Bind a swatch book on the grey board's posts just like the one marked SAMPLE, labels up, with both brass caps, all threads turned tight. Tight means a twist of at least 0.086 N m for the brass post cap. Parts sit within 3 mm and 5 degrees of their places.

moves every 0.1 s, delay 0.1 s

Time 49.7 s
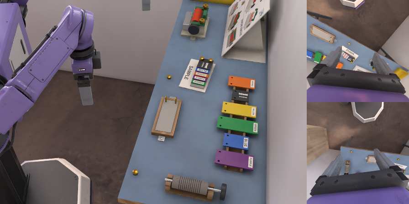C545 R456678436500600500489500599094e413645366 L494674549500600500489500599094e412624566

hold
R500497500 L500497500
R500491500e500491500 L500491500e500491500
R500481500e500482500 L500482500e500482500
R500473500e500474500 L500473500e500474500
R499468500e499470501 L499468500e500472499
R499469500e499471501 L499469500e500473499
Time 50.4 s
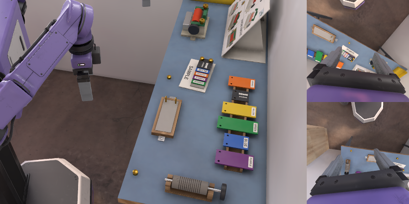C545 R456673436500600500489500599094e413640367 L494669549500600500489500599094e412619566

R500472500e499473501 L500472500e500474499
R500475500e500475500 L500475500e500475500
R500479500e501477499 L500479500e500475501
R500487500e501484498 L500487500e500481502
hold
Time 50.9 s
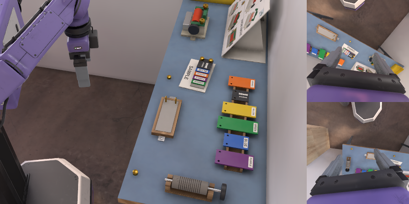C545 R456661436500600500489500599094e413628367 L494657549500600500489500599094e412607566

hold
hold
hold
hold
hold
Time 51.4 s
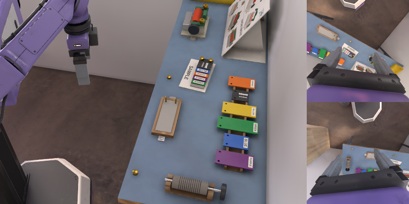C545 R456660436500600500489500599094e413626366 L494656549500600500489500599094e412605566

B501500496
B504500487
B508500475
B512500463
R501501498 L502501498 B515499453
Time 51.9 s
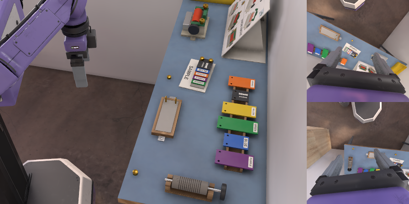C545 R455659432500600500494500600094e411626365 L499655543500600500494500600094e416605564

L502500497 B518499443
B521499436
B523499430
R500500499 B525498423
B526498419
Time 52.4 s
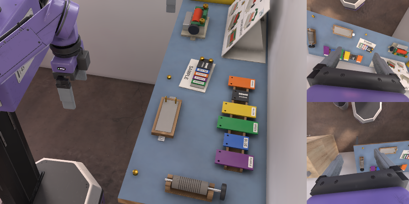C545 R452659412500600500516500599094e395626357 L519655510500600500516500599094e442605551

L500500498 B527498417
B527498418
B527498418
B526498421
B524498425
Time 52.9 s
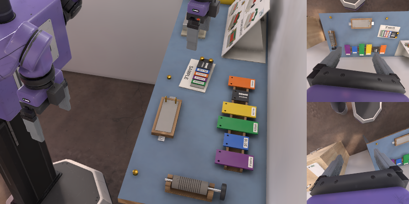C545 R441660387500600500544500590094e371626351 L534656461500600500544500590094e472605523

B522498431
L499499501 B520499438
B518499447
L500499502 B515499457
B511499467
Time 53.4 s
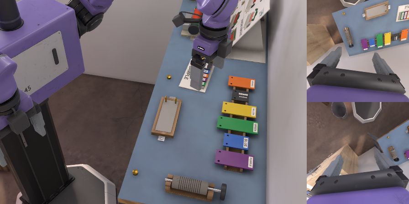C545 R428660371500600500563500577094e350626352 L536655422500600500563500578094e490605495

R501499501 L501500503 B507499478
B503500489
hold
hold
hold
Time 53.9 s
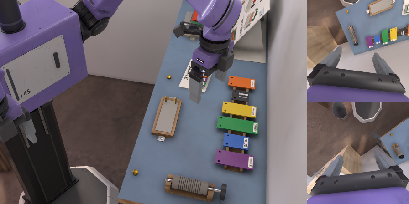C545 R425659368500600500568500574094e345626354 L535656413500600500567500574094e494605486

L500500500
hold
R500500500
hold
hold
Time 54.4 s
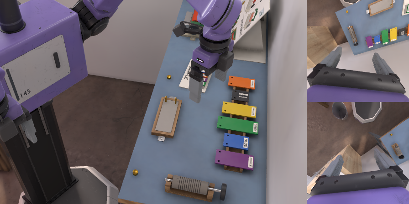C545 R425659368500600500568500574094e345626354 L535656413500600500567500574094e494605487

hold
hold
L503506503500499500474
L507514508500498500500
L513527517500496500500
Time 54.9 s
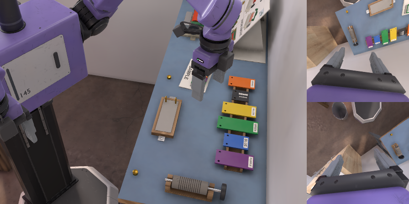C545 R425659368500600500568500574094e345626354 L535656414500600500567500574068e494605487

L519538523500494500500
L523546529500492500500
L525550531500492500500
L525551531500491500500e517512521
L525552531500491500500
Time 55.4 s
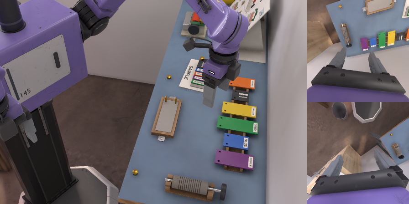C545 R425659368500600500568500574094e345626354 L544674425500600500559500581068e498607494

L525552531500491500500
L526551531500491500500
L525551531500491499500
L525551531500491499500e517519512
L525552531500492499500
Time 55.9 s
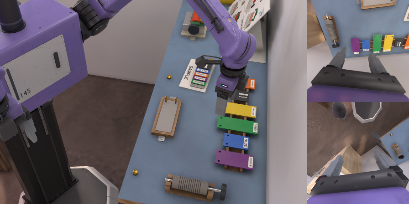C545 R425659368500600500568500574094e345626354 L555697438500600500547500588068e506613500

L526552531500491500500
L526552532500491500500
L526552532500491500500
L525551531500491499500
L525551531499491499500
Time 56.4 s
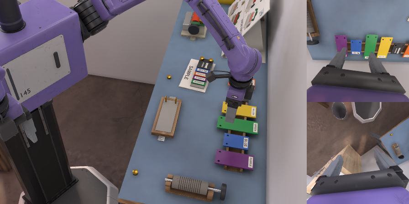C545 R425659368500600500568500574094e345626354 L566720452499600500535500594068e513624503

L525550530499491499500e515532505
L523547529500492499500e514533504
L519537523500494499500
L514526516500496499500
L507513507
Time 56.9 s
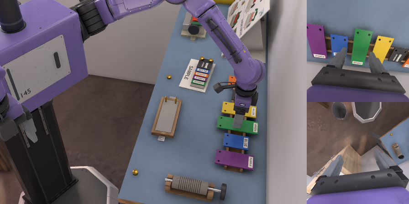C545 R425659368500600500568500574094e345626354 L576740465500600500524500597068e519637504

hold
hold
L500500500
hold
L501501500
L501506500
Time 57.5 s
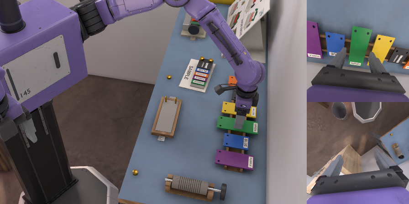C545 R425659368500600500568500574094e345626354 L577743466500600500523500597068e520639504

L501511500
L501516501
L501516501
L501515501
L500512500500499500500
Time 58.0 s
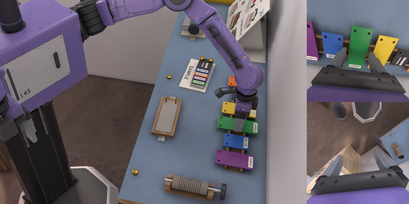C545 R425659368500600500568500574094e345626354 L578747466500600500523500597068e521643503

L500508500
hold
hold
L500499500500500500482
hold
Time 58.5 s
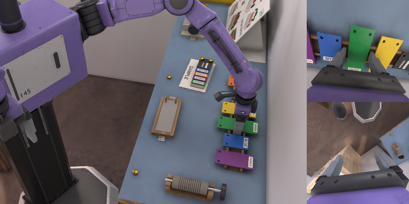C545 R425659368500600500568500574094e345626354 L578751466500600500522500598068e522645502

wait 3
L500500500500500500490
hold
hold
L500494499500501500500
L499487500500504500500
L495482501500511500500
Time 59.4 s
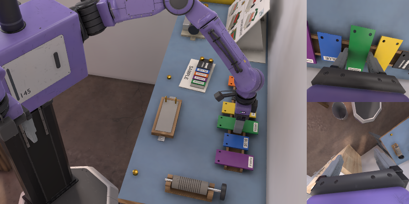C545 R425659368500600500568500574094e345626354 L578750466500600500523500597057e522645502

L488481503500518500500
L474481505500527500500
L460481507500534500500e489475534
L448481509500538500500
L441483511501539501500
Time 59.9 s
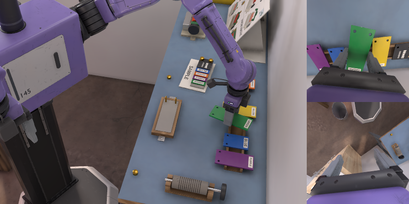C545 R425659368500600500568500574094e345626354 L568742468501600500555500583057e519636510

L438485512501538501500
L436487512501538501500e480482537
L436490512501537501500e480487537
L436493512501537501500
L436498512501538501500
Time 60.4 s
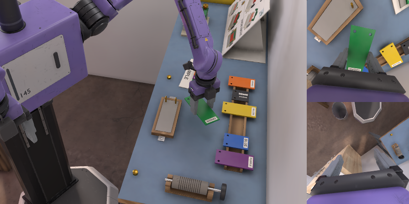C545 R425659368500600500568500574094e345626354 L542736473501600500592499540057e510627527

L438504512501539501500e486496522
L445510510501537501500e492497512
L455515508500532501500e497495499
L468515506500523501500
L479512504500514500500
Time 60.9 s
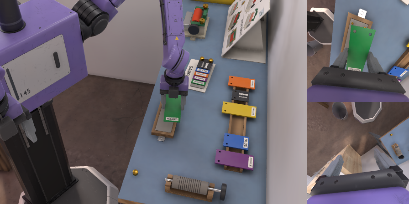C545 R425659368500600500568500574094e345626354 L518739477500600500599500487057e505624535

L488507502500507500500
hold
hold
hold
hold
L501500501
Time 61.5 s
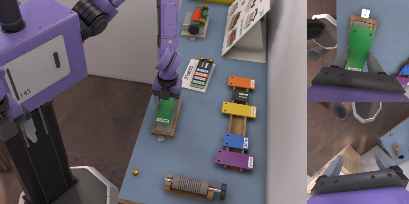C545 R425659368500600500568500574094e345626354 L513741478500600500597500478057e506623533

L502501503e499496498
L502503505e500496496
L503504506e500495494
L502504506e500496494
L502504505e500497495
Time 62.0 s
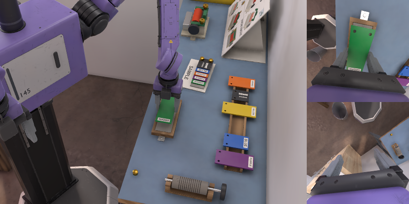C545 R425659368500600500568500574094e345626354 L514742479500600500597500478057e506622532

L501505503
L501506502
L500506501
L500507500
L500507500
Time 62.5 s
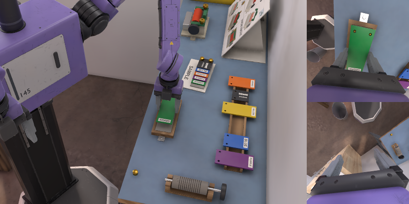C545 R425659368500600500568500574094e345626354 L515745480500600500598500478057e506622531

L500507500
L500506500
L500507500500499500500
L500507500
L500507500
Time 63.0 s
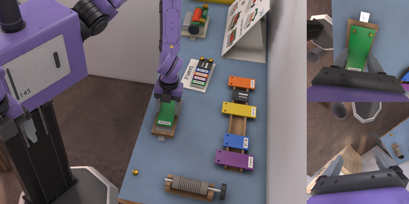C545 R425659368500600500568500574094e345626354 L515748480500600500598500478057e508624529

L500506500
L500506500
L500505500
L500503500
hold
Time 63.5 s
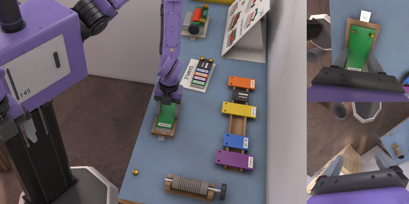C545 R425659368500600500568500574094e345626354 L515750480500600500598500479057e510626528

hold
L500500500500500500511
hold
hold
L500495500
L500488500
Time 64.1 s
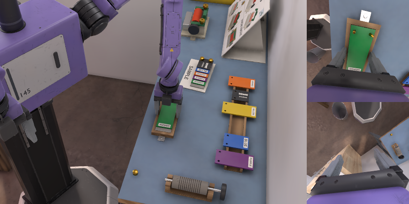C545 R425659368500600500568500574094e345626354 L515751480500600500598500479068e510627528

L500480500500497500500e488486506
L501476499500493500500e486484507
L507475493500485500500e488485502
L516476484500476500500e494487493
L527479474500468500500e501492483
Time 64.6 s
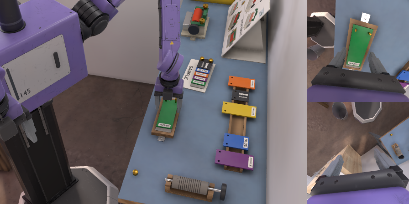C545 R425659368500600500568500574094e345626354 L516743480500600500599500486068e506621530

L537482465500464500500e508496473
L543488458500463500500e513501465
L546493455500463500500e516505458
L546498454500464500500e516510455
L546501455499465500500
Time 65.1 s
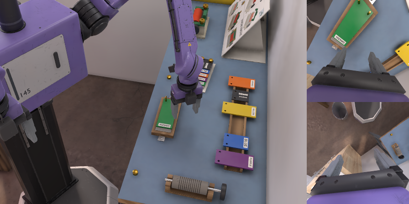C545 R425659368500600500568500574094e345626354 L531736465500600501593500538068e509619518

L546505455499466500500
L547507455499466500500
L547509455499466499500
L547510455499467499500
L544511458499469499500e508536456
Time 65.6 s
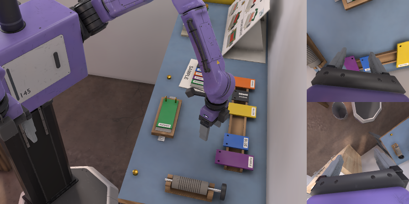C545 R425659368500600500568500574094e345626354 L551738445499600501561500579068e515627496

L541512462499472499500e506539460
L532512470500478499500e503536468
L524510479500485499500
L514507488500492499500
L508503495
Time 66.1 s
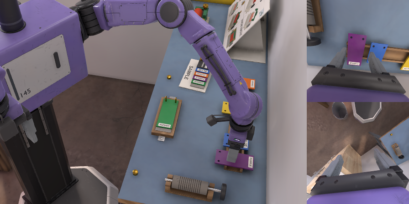C545 R425659368500600500568500574094e345626354 L567743430499600501526500597068e517643479

L503501499499499499500
L501500500
hold
hold
L500503500
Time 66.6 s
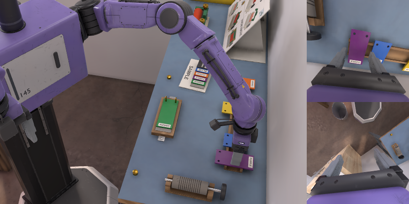C545 R425659368500600500568500574094e345626354 L569743428500600500523500597068e517645478

L500508500
L499513500500499500500
L500515500
L500515500
L500513500
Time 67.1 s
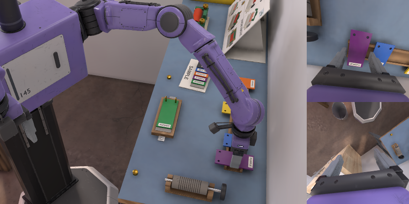C545 R425659368500600500568500574094e345626354 L569748428500600500522500598068e517647477

L499509500
L500505500
hold
L500500500500500500482
hold
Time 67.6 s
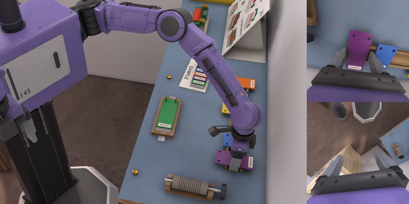C545 R425659368500600500568500574094e345626354 L569751428500600500522500598065e517650476

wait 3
L500500500500500500490
hold
hold
L500494500500501500500
L499488501500503500500
L496483504500510500500
L491481509500517500500
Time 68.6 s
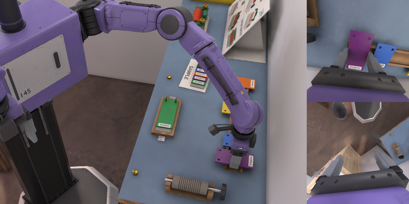C545 R425659368500600500568500574094e345626354 L569748428500600500524500597057e517649477

L482481520501525500500
L472481530501531500500e500463537
L463483539501534500500
L458484543500534500500
L456485544500533501500
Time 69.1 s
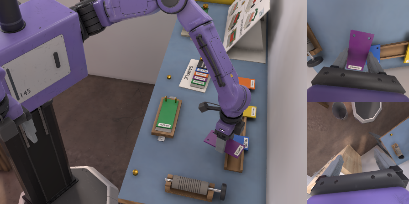C545 R425659368500600500568500574094e345626354 L559741439501600500561499579057e517635488

L456486545501533501500e490474552
L456488545501533501500
L456490545501533501500
L456493546501533501500
L456496546501533500500e483491551
